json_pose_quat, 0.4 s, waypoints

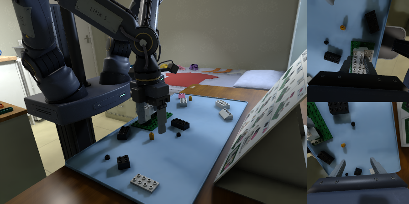R 507 -180 97, 0 0 -100, 96 -27 0, 77. L 402 -32 81, 0 0 -100, -100 0 0, 40. Base. Camera 801 -587 346, -53 77 -34, 83 55 -7
{"right": {"position": [0.507, -0.180, 0.097], "rotation": [0.001, -0.798, -0.603, 0.001], "gripper": 0.077}, "left": {"position": [0.402, -0.032, 0.081], "rotation": [0.002, -0.708, 0.706, -0.001], "gripper": 0.040}, "base": [0.000, 0.000, 0.000]}

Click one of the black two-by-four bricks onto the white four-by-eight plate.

{"right": {"position": [0.506, -0.180, 0.098]}, "left": {"position": [0.402, -0.031, 0.094], "rotation": [0.002, -0.708, 0.706, 0.001], "gripper": 0.038}}
